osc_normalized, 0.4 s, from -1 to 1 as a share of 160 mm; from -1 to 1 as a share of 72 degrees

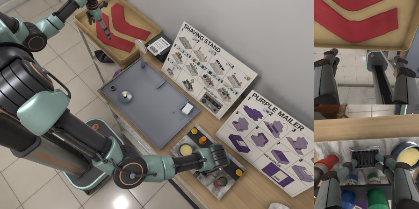R 376 -631 53, 1 1 -100, -1 100 1, 42, tips 0 -31 145, 12 28 147, -12 28 147. L 491 230 150, 0 0 -100, 0 -100 0, 126, tips 0 75 145, 12 -74 147, -12 -74 147. Base. Camera 131 -599 1032, 28 30 -91, 73 -69 0

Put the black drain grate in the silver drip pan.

[0.000, 0.000, 0.000, 0.000, 0.000, 0.000, 0.22, 0.000, -0.106, 0.025, 0.000, 0.094, 0.019, 0.000, 0.094, 0.019, 0.000, 0.000, 0.000, 0.000, 0.000, 0.000, -1.00, 0.000, 0.000, 0.000, 0.000, 0.000, 0.000, 0.000, 0.000, 0.000, 0.000, 0.000, 0.000]
